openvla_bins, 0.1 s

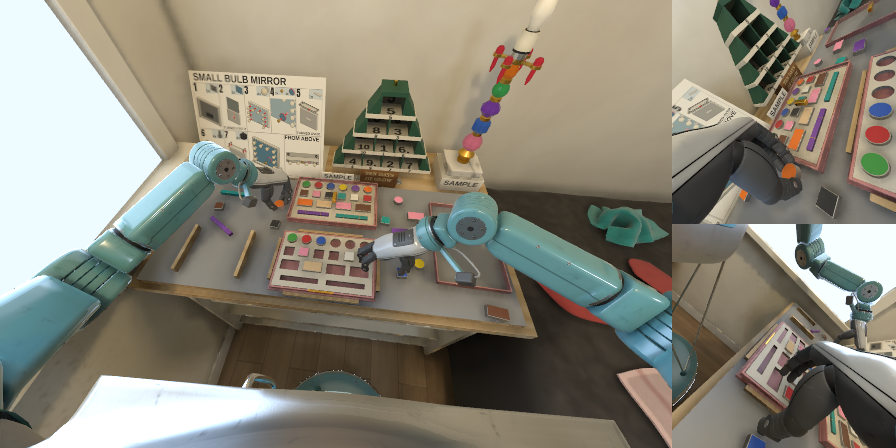R 109 100 537, -3 58 81, -99 -15 7, 64, tips 15 7 125, 21 87 125, 4 86 125. L -155 -60 655, -1 59 81, -64 62 -45, 20, tips 15 -26 124, 22 -60 126, 4 -62 125. Base. Head 4 54. Camera 1330, 0 -59 -81

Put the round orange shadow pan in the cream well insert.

152 135 124 128 130 129 171 128 128 128 128 128 128 128 128 128 150 137 122 126 133 138 14 128 127 128 128 128 128 128 128 128 128 128 128 128 128
